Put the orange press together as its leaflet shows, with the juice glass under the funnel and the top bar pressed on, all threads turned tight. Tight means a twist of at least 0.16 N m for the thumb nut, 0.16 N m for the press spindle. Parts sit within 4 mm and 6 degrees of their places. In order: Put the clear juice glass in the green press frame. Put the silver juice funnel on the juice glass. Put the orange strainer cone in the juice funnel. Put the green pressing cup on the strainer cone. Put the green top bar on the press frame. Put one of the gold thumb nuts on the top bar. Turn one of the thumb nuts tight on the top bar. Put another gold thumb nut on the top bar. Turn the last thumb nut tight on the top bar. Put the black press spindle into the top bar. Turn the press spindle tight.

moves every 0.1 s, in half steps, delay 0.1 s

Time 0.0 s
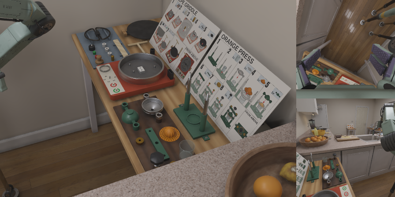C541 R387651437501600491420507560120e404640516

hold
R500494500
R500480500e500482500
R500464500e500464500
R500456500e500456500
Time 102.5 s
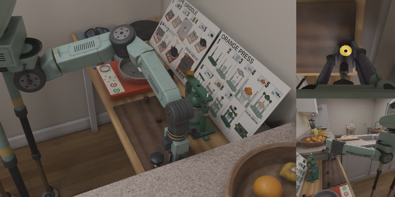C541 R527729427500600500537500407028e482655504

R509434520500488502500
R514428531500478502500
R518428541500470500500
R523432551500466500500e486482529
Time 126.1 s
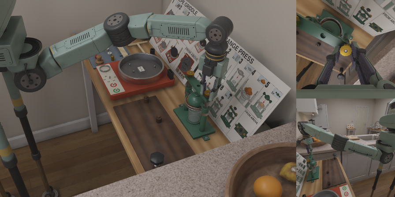C541 R557686471499600500574500433028e478645508

R504500502500608500500
R504500502500606500500
R504500500500606498500
R504500500500606498500
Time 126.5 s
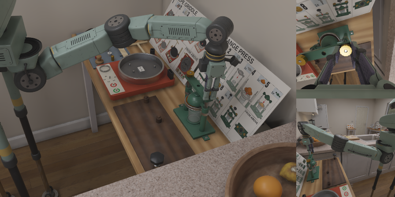C541 R557686471499600500504500400028e479647508

R504500500498608498500
R502500500498608498500
R502500500500608498500
R502500500500606500500
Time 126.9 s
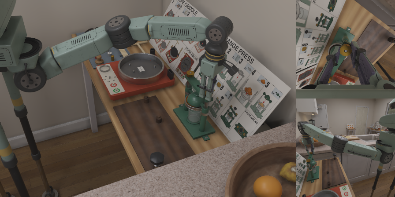C541 R557686471500600500431500427028e479648509

R502500500500608500500
R502500498498610500500
R502500498498608500500
R502500498498608500500
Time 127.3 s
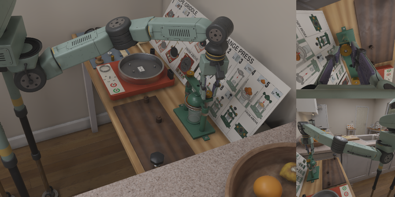C541 R558686471499600500400499499028e479649509

R500500500498608500500
R500500500498606498500
R500500500500606498500
R500500500500606500500
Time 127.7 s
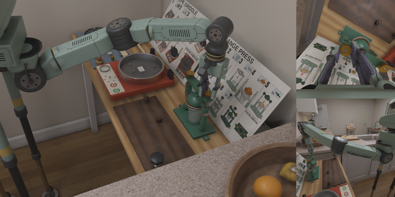C541 R558686471500600500430500571028e480650509

R500500500500608500500
R500500500500606500500
R500500500498598500500
R500500500498582500500
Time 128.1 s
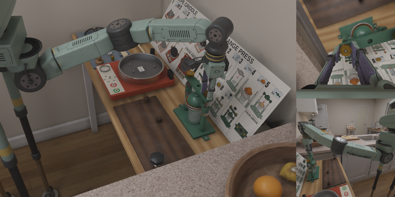C541 R558686471500600500500500600028e480651509

R500500502500548500500
R500500502500516500500
hold
hold
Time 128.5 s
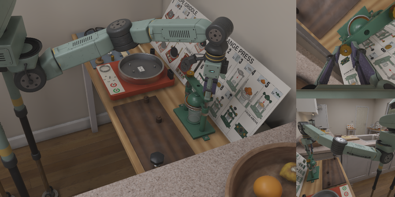C541 R558686471500600500530500595028e480651509

R500500502500468500513
R500500502500434500500
R500500502500410500500
R500498500500400500500
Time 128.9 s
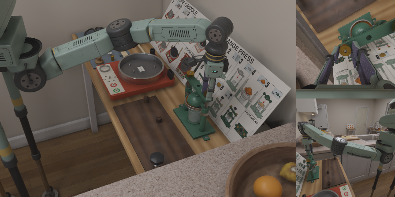C541 R558686471500600500498500600035e480651509

R500500498500398500500
R500500498500396500500
R500500500500394500500
R500500500500396500500
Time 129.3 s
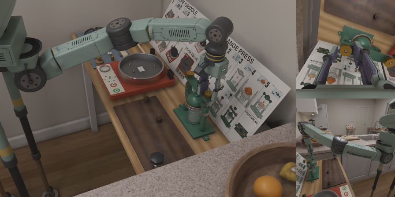C541 R558686471500600500429500570041e480650509

R500500500500394500500
R500500500500396500500
R500500500500394500500
R500500500500396500500
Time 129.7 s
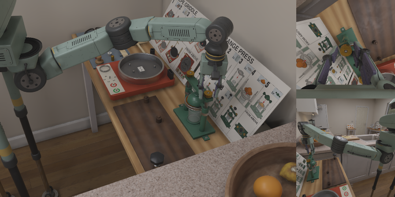C541 R558686471500600500400500500041e479649509

R500500500500396500500
R500500500500396500500
R500500500500396500500
R500500500500394500500
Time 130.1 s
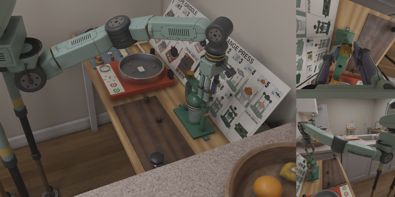C541 R558686471500600500430500429041e479648509

R500498500500398500500
R500498500500396500500
R500500500500394500500
R500502500500398502500
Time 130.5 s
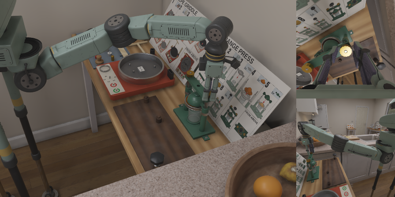C541 R558686471500600500501500400041e478647509

R500500500500396502500
R500500500500394500500
R500500500500396500500
R500500500500396500500
